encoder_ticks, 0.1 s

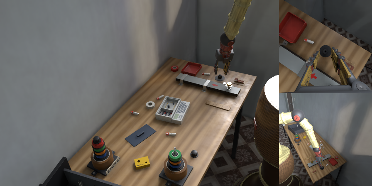R joints 53 21 45 96 -73 8 -81, 329 -463 63, 6 -30 -95, -98 -17 0, 44. Torso joints 292. Base. Camera 489 1043 1082, 19 -77 -61, -98 -15 -11
2655,2282,2558,3142,1213,2138,1123,44,292,0,0,2048

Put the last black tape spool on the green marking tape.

2655,2275,2580,3125,1202,2139,1133,44,292,0,0,2048
